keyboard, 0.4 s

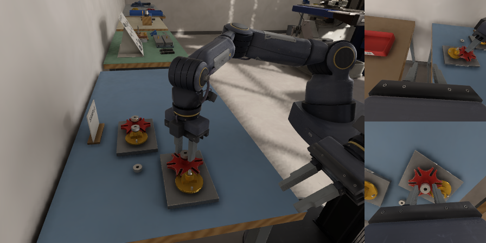R 16 389 458, 0 100 0, 73 0 -68, 36. L 214 326 269, -80 58 -15, -19 -1 98, 38. Camera 465, 1 53 85, 100 -2 0

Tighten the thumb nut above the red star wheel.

R> f1 e21 x17
